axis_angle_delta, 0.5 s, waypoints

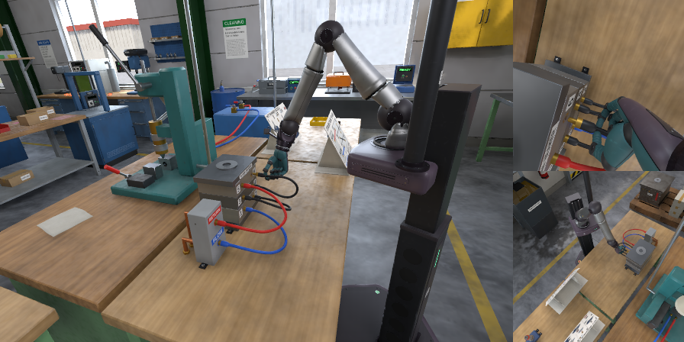R 441 269 165, -4 88 -48, 15 -47 -87, 1, tips 19 34 107, 20 54 108, 7 45 63, -10 43 56, -22 42 51. Base. Camera -277 968 664, 67 -61 -42, -69 -72 -6

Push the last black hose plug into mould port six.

position: 0.7 0.5 -0.1; rotation: -0.30 0.83 0.48 1.1; gripper: 0.0; thumb: 0.1 1.2 -0.7; index: 0.0 -1.1 -0.7; middle: 0.0 -0.1 0.0; ring: 0.0 -0.1 0.1; little: 0.1 0.0 0.0
base: 0.0 0.0 0.0
